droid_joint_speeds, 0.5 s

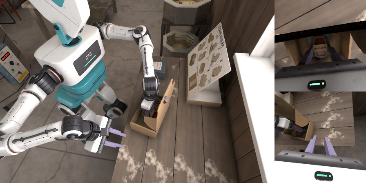R joints 110 73 -96 110 104 -72 33, 487 -281 940, 35 35 -87, 13 -94 -32, 35. L joints 100 -1 -109 63 108 -78 62, 515 -33 807, 0 0 -100, 2 -100 0, 60. Torso joints 248. Base. Camera 721 -473 1634, -33 52 -79, 89 45 -7

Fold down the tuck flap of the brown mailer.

[0.00, 0.00, 0.00, 0.00, 0.00, 0.00, 0.00, 0.73, 0.02, 0.00, 0.01, 0.00, 0.01, -0.02, 0.00, 0.39, 0.000, 0.000, 0.000, 0.000]
